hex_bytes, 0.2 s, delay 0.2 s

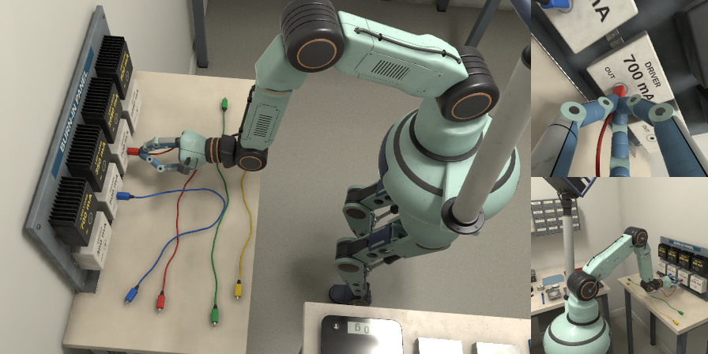R -239 1063 683, -98 16 7, -2 -49 87, 0, tips 0 -8 147, 2 0 143, -5 4 148. Base. Camera 1147, 3 86 50, 100 -4 0

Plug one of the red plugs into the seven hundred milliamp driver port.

7FA7FB7C58008008009798007D08438278178637D881086E8048017FF
